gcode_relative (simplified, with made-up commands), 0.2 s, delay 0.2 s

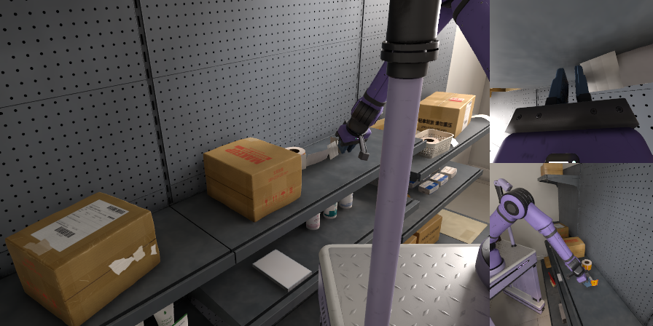R 913 134 32, 53 21 -82, -38 93 -1, 15. Camera -276 364 517, 91 9 -41, 8 -100 -6

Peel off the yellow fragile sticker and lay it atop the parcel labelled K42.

G91 G1 X0.0 Y-0.1 Z-0.1 A0.2 B-0.1 C0.0 S11.8
